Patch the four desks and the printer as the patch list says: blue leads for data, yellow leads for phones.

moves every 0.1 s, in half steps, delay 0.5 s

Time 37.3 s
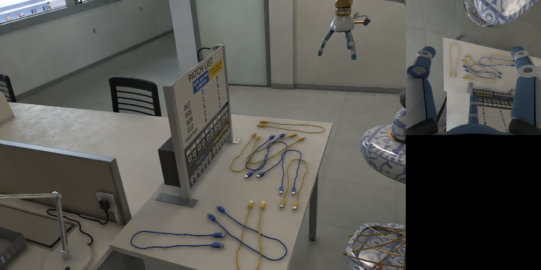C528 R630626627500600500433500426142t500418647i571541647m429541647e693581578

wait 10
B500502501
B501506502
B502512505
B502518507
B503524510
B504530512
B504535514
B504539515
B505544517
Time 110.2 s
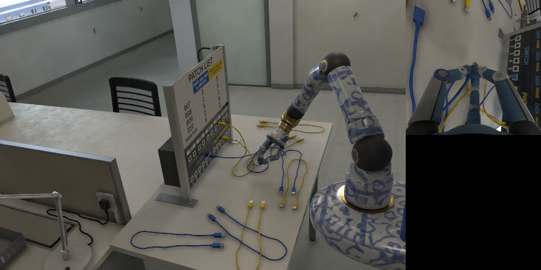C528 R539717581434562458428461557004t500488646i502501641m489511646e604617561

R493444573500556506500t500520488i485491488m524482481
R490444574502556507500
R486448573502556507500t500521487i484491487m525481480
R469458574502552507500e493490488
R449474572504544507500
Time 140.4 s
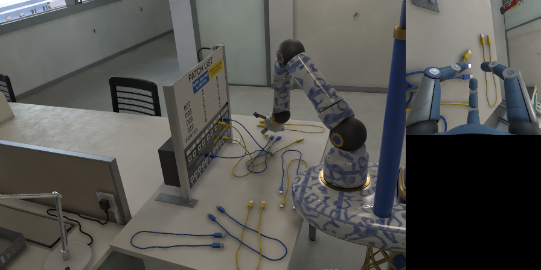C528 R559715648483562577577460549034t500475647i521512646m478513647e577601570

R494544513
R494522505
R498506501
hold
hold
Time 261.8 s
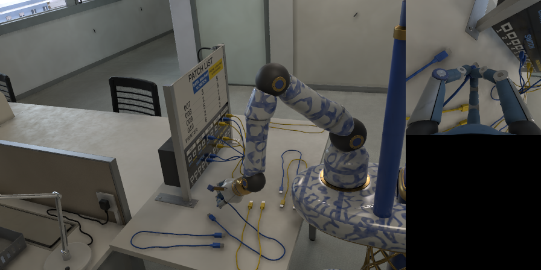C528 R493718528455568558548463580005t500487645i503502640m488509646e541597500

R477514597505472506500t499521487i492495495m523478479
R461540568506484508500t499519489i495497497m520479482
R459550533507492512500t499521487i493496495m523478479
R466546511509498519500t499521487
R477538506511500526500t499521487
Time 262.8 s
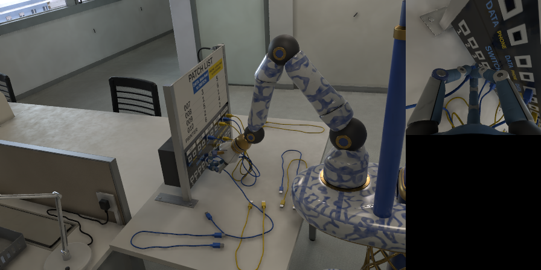C528 R486711566431565532507462592005t500487645i502502640m488508645e554592539

Rt499515491
hold
R498500501t499515491i500500499
R488498505501498498500t499516491
R479496508t499516491
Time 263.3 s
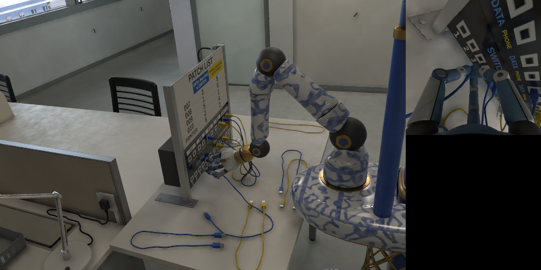C528 R485714566423552536513457589005t500487645i503502641m488508645e546601544

R481498509501498498500t499513493i503501502m513483488
R486500506t499509495i499499499m511488492
R490500505t499509495
R491498503t499509495i497499498
R493498504t499509496i502501502m509487493
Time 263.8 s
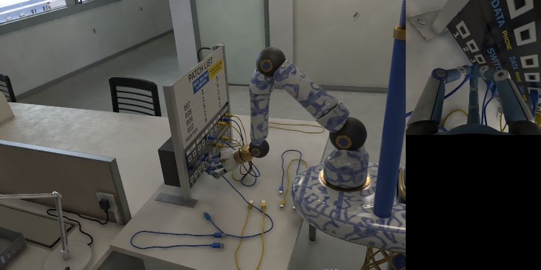C528 R483714567423552536512457589006t500487645i504503641m488508645e546601544

R493498504t499511495i498499499m511487492
R495500503m511487491
Rt499513493i494497496m514486490
Rt499515492i493496495m516484488
Rt499517490m518482485
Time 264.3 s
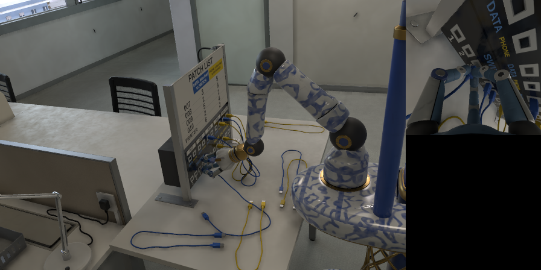C528 R480714569423553535511457589006t500486645i504502641m488509645e545601544

Rt499519489i491495493m520481483
Rt499521487i489494492m523480481
R495500503t499521487
R491500503t499521487i490494492
R486500506t499521488
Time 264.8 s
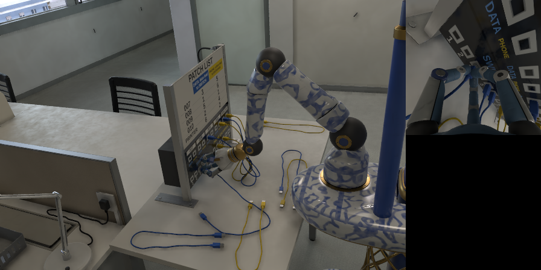C528 R479714569423553535511457589005t500486645i503502640m488508645e545601544

R486500506t499521488i491494493
R488500507t499521488
Rt499521488
R491502503t499521488m523481481
R491502503t499521487
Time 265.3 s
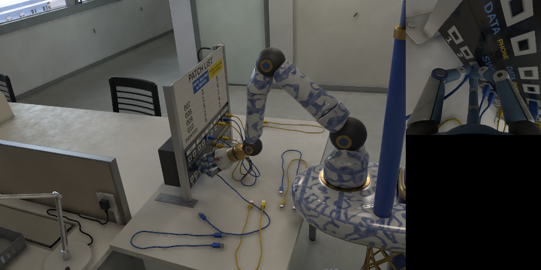C528 R478714569423553535511457589004t500486645i502501639m488508645e545601544

Rt499521487
R488500505t499521487i492494494
Rt499521487
Rt499521487
Rt499521487
Rt499521487
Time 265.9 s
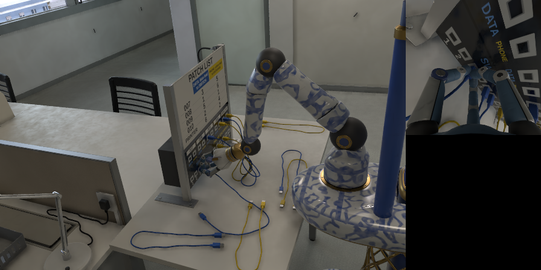C528 R477714570423553535511457589004t500486645i501501639m487507645e545602544

Rt499521487
Rt499521487m524482481
Rt499521487
Rt499521487
Rt499518489i494494495m521485484
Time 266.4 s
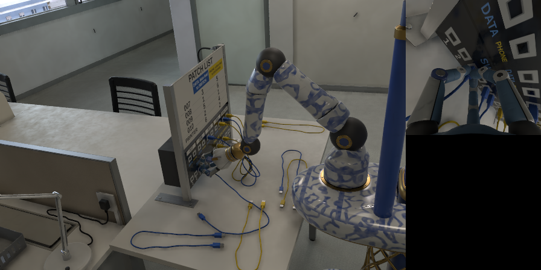C528 R477714570423553535511457589004t500486645i501501639m487507645e545602544

R491502503t499508496i497498498m509493495
R496502501t500499500i501500500m500500501
R498502499t500499500i501501500m499500500
R500500500t500498500i502501500m499500500
R502500499t500498500i503501501m498500500
R505500497t500496500i505503501m496501499
R512496493499500498500t500492501i512507505m493503500
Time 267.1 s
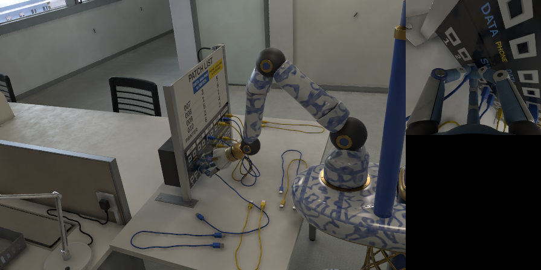C528 R477714570423553535511457589005t500486645i501501639m487508645e545602544

R517488491498500493500i514508506m493503500
R526478489495500488500i513507506m496502501
R536468486491500483500t500498501i509505504
R549456477490502478500
R561450470490502478500
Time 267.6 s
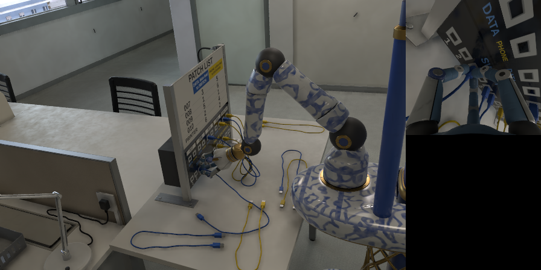C528 R478714569423553535511457589013t500482645i505503639m484510645e545602544

R559452449489506480500
R547462426491510483500i501501500
R510486403493518489500
R477510391497524497500
R459526387500528500500
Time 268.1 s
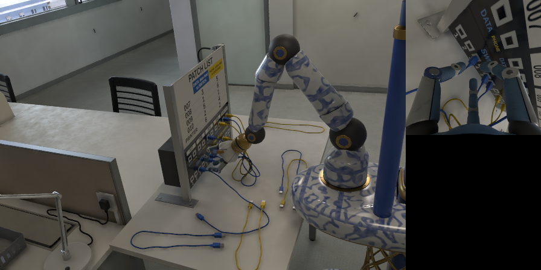C528 R488706565432566532506461592033t500475647i520512646m479512646e555590538

R458528389503530505500
R463528393506530508500
R462530397508528509500
R459534400508528509500
R457540406508528509500
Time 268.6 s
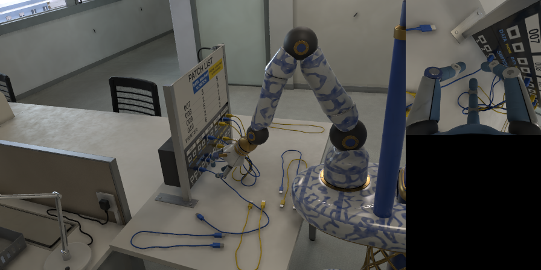C528 R492702542443573537516466592034t500475647i521513646m479512646e563581518

R466552433508522507500
R473566465507514506500
R481562492505506506500
R489548507
R496526507
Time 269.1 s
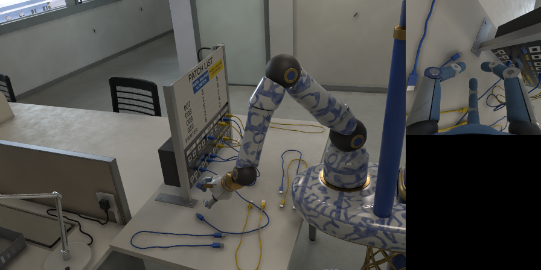C528 R481710515451566556543462582034t500475647i521513646m479512646e546593496

hold
hold
hold
hold
R491512537500496500500t500501500i499499500
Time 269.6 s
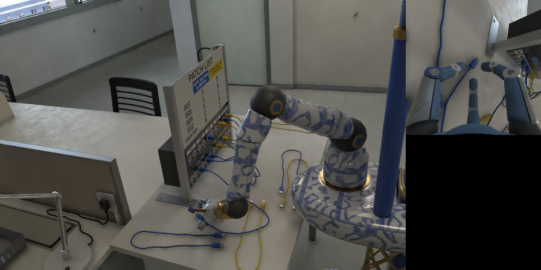C528 R476725509454562564552460576034t500475647i521513646m479512646e534611486

R484526568500492500500t500505498i495497498m505497498
R487532559t500501500i499499500m501500500
R494530527t500503499i496498499m504498499
R498524508t500498501i502501501m499501501
R499516504
Ri502501501m498501501
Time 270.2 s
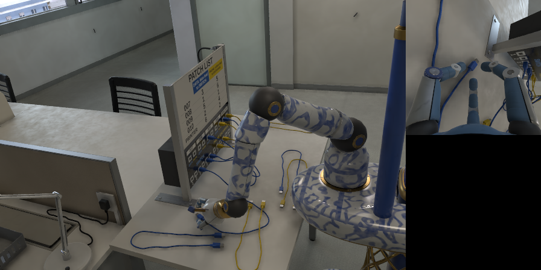C528 R475727514452562563550460577033t500476647i521512646m479512646e533612487

R502504501500498500500
hold
Rt500497502m498500501
Rt500500501i497499500m500499501
R502506501t500506501i493496500m505496501
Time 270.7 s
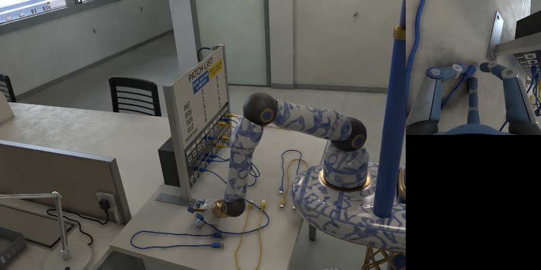C528 R473733520451562562549461578028t500478646i520512646m481511646e529617489

R501508502t500508501i492495500m507495501
R499508502t500507497i489493494m510493495
Rt500515492i479488486m520487486
R501506502t500519487i475485480m526482478
R502504501t500518490i482490487m523482482
Rt500518490i486492491m523481482
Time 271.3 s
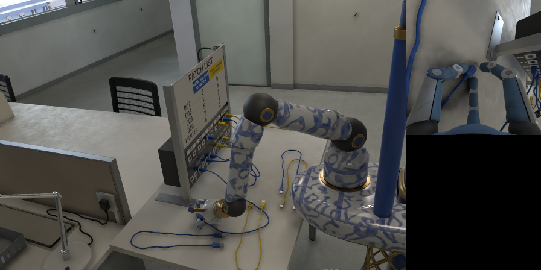C528 R473733520450561561548461578025t500481646i518511647m483511646e529617489

R500506500
Ri488493493m523481481
hold
hold
R502500501m522479480
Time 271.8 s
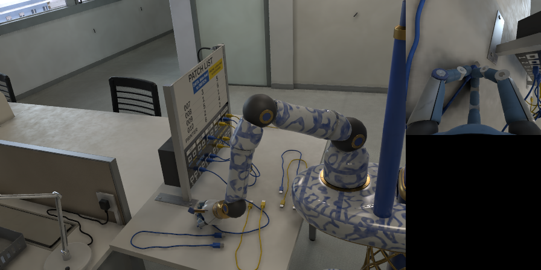C528 R473734520450561561548461578005t500488644i504502639m489510645e528618489

R502492501
R500478500
R500464500t500516491i491495495m520481483
R500460500t500512493i497499498m515483487
R500464500
R500478500
R500492500i497499499m515483487
R500498500
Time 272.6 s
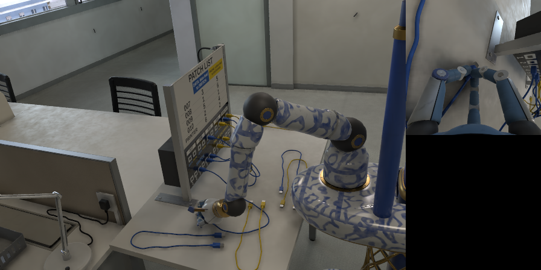C528 R473732520450562561548461578004t500487645i503502640m489509645e529616489

hold
R500498500m514482487
R493490496500494500500
R481480492500486500500
R472470488500478500500
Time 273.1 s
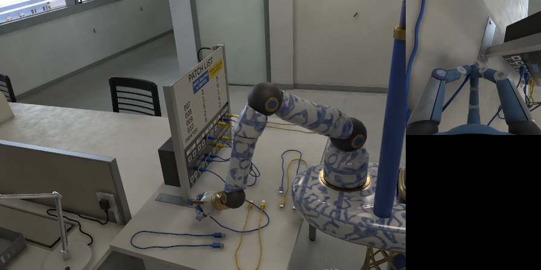C528 R473725520451562561548461578005t500487645i503501640m489509646e532610491

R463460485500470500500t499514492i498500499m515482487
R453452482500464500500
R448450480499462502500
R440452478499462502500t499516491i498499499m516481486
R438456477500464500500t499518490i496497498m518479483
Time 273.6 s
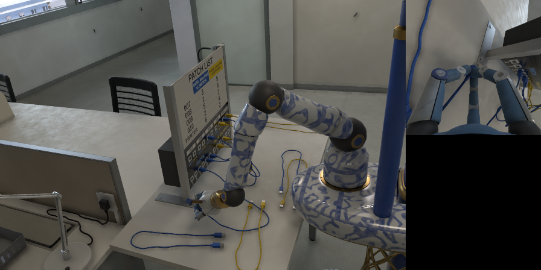C528 R471722519448562559544461581005t500486645i503501640m488508645e534608491

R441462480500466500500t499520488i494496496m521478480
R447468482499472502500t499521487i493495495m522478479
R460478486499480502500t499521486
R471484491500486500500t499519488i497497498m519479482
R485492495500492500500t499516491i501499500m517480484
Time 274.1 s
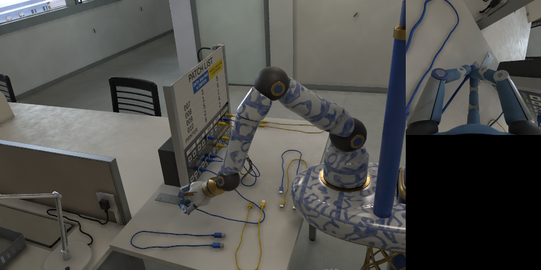C528 R458711513432562540517461590005t500486645i502502640m488508645e539600496

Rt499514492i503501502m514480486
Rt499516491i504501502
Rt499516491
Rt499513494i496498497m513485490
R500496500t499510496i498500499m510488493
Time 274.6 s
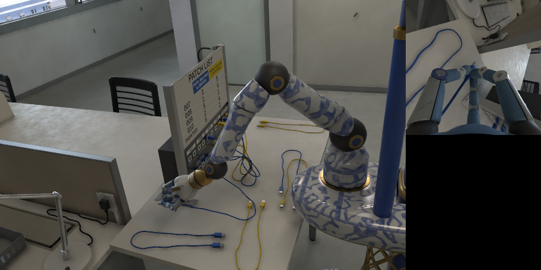C528 R445703508425562524496460592004t500487644i501501640m488508645e539599501

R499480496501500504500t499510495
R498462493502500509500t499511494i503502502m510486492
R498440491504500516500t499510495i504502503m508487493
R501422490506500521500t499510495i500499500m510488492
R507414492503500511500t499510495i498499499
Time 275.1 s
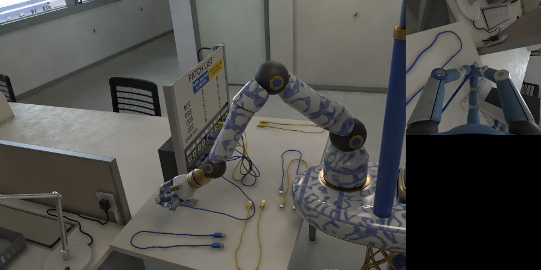C528 R444703508424561523495460592006t500486645i504502641m488508645e539599501

R510418495499500498500t499510495
R510434501496500484500t499511494i497499498m510486492
R506452500494500479500t499511494i501501500m509486492
R501472496494500486500t499513493i498499499m511484490
Rt499515492i496497497m514483488
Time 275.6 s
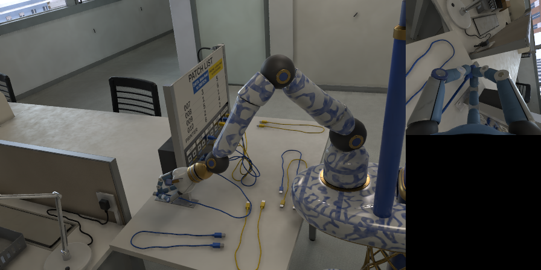C528 R444691506418552524499458591007t500486645i505503642m488509645e545594501

Rt499513493m512485490
Rt499514492i497498498m513483489
Rt499515492i497498498m514482488
Rt499515492
R507502506501500502500t499515492
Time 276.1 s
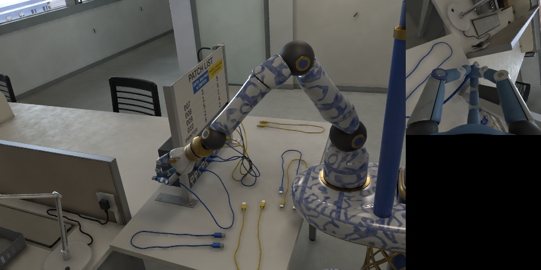C528 R446675506424561522496461592006t500486645i503502640m489509645e556585499

R519504514503502509500t499515492
R534508525504504514500
R551510538506504516500
R567512549505506512500
R581514558503508505500
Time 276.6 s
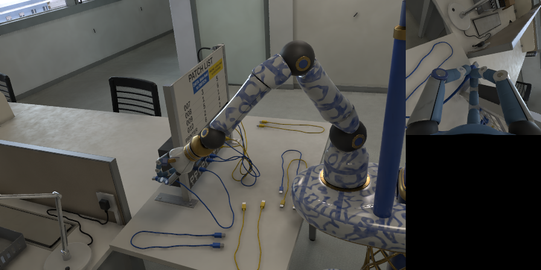C528 R446675506425562522495461592005t500486645i502501640m488508645e556586499

R587516566501508496500t499517490i495497496m516481486
R589514571498510491500t499519488i492495494m519480483
R589514573497510489500t499521487i490494492m521479481
R587516570495510488500t499521487
R578520576495510488500t499521487i492495494
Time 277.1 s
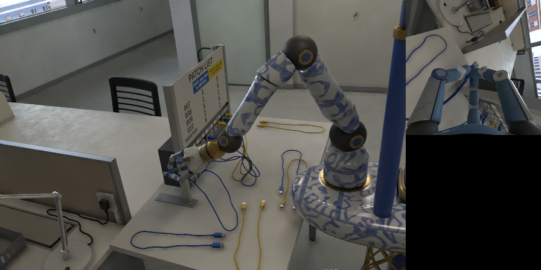C528 R457677514419552527503458590004t500486645i502501640m488508645e560583503

R556526586495510488500t499521487
R521532582495508488500
R478534560497504489500t499517490i498498499m516481486
R454530541t499515491i500499500m514482488
R457522525503500505500t499517490i498498499m516481486
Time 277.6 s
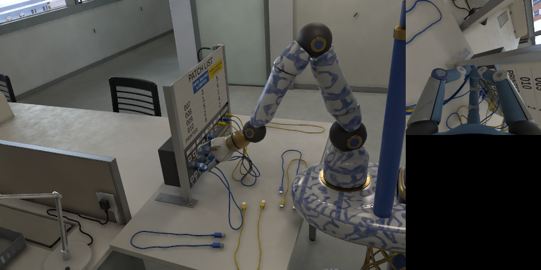C528 R480681532424557532507459591003t500487645i501500638m488508645e572577510

R473514515507500512500t499520488i495496496m519479483
R485510508507500517500t499519489i496497497m518480484
R493506504508500515500t499516491i500499500m514482488
Rt499516491
Rt499516491
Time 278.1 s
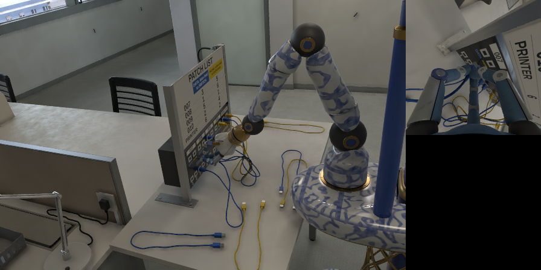C528 R482690550432565534508461592004t500486645i501500639m488508645e567580517

Rt499516491
R500500500
R495500503500502500500
R485498508498504499500
R480498511
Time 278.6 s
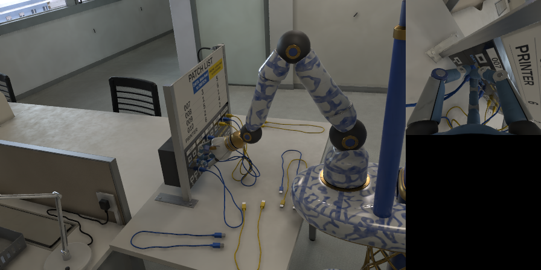C528 R478692552425555537513457590004t500486645i501501639m488508645e559584519

R484498510
R489500507501500498500
R490500505t499516491i500500501m514481488
R491500503
R493498504
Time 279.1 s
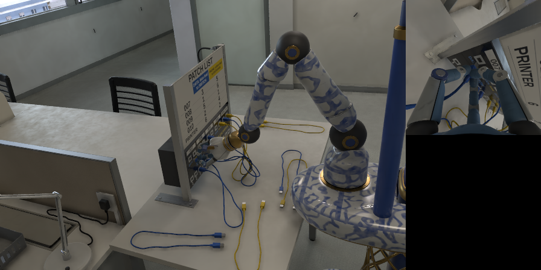C528 R476692553426555538514458590004t500486645i502501639m488508645e558584519

R493498502t499517490i498498499m515480486
R495500503t499519489i495497497m518479484
Rt499521487i493495494m521478481
Rt499522486i492495493m522478480
Rt499522486
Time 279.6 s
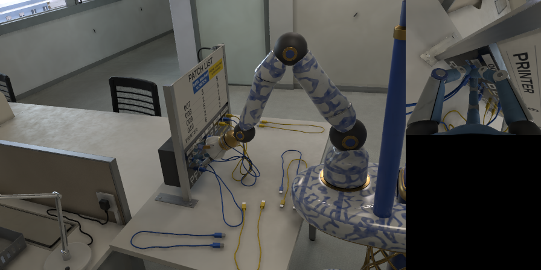C528 R473692555426556538514458590005t500486645i502501640m488508645e557585520

R493500502t499521487
R488500505t499520488i493496495
R488500507t499520488i494496496
R490502505t499521487m521478481
R488502505t499520488
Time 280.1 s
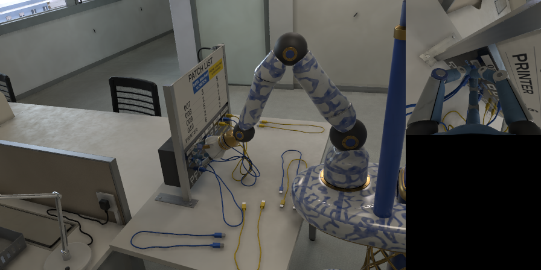C528 R473692555426556538514458590004t500487645i501500639m488508645e557585520

Rt499520488
R490500505t499520488i495497497m520479482
Rt499520488
R488502507t498520488
Rt498520488
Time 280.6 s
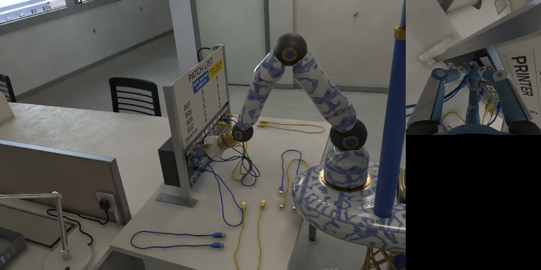C528 R472691555426556538514458590004t500487645i501500638m488508645e556585520

Rt498520488
Rt498520488i496497498
Rt498520488
Rt498520488
Rt498520488m521479482
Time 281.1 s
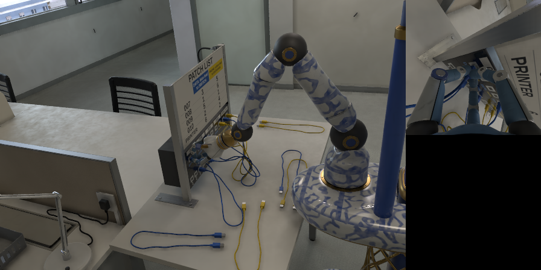C528 R471691555427556538514458590004t500486645i501500638m488507645e556585520

R490502505t499512494i498499499m513489492
R495502503t500501500i499500500m501499500
R498502501t500499500i501500500m499500500
R500502500t500499500i501501500m499500500
R504502499501500502500
R514502496
R523502492503498505500
R526502491505496510500t500501499
R519504493505496512500
R509506497505496510500t500499500i507504504m499500500
